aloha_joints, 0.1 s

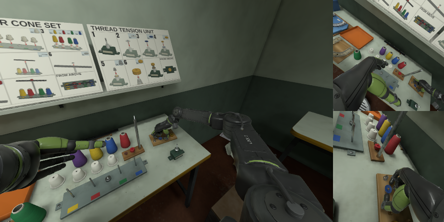R joints 79 57 -92 70 121 -50 -50, 560 -322 796, -3 9 -100, 65 76 4, 17, tips 17 24 106, 17 69 108, 6 43 74, -10 40 66, -21 39 60. L joints 113 33 -72 134 -102 93 -11, 377 6 1105, 33 -74 -58, -72 -60 36, 96, tips 15 12 123, 21 -106 124, 4 -106 125, -13 -107 122, -28 -104 102. Torso joints 329. Base. Camera 97 -53 1323, 71 -49 -51, -57 -82 0
[1.967, 0.576, -1.261, 2.344, -1.788, 1.625, -0.199, 1.00, 0.015, 0.012, 0.123, 0.021, -0.106, 0.124, 0.004, -0.106, 0.125, -0.013, -0.107, 0.122, -0.028, -0.104, 0.102, 1.379, 0.995, -1.605, 1.228, 2.116, -0.881, -0.867, 0.18, 0.017, 0.024, 0.106, 0.017, 0.069, 0.108, 0.006, 0.043, 0.074, -0.010, 0.040, 0.066, -0.021, 0.039, 0.060, 0.329, 0.000, 0.000, 0.000]

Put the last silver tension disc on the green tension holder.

[1.967, 0.576, -1.261, 2.344, -1.788, 1.625, -0.200, 1.00, 0.015, 0.012, 0.123, 0.021, -0.106, 0.124, 0.004, -0.106, 0.125, -0.013, -0.107, 0.122, -0.028, -0.104, 0.102, 1.379, 0.995, -1.605, 1.230, 2.114, -0.880, -0.865, 0.13, 0.017, 0.029, 0.106, 0.017, 0.064, 0.108, 0.006, 0.043, 0.074, -0.010, 0.040, 0.066, -0.021, 0.039, 0.060, 0.329, 0.000, 0.000, 0.000]
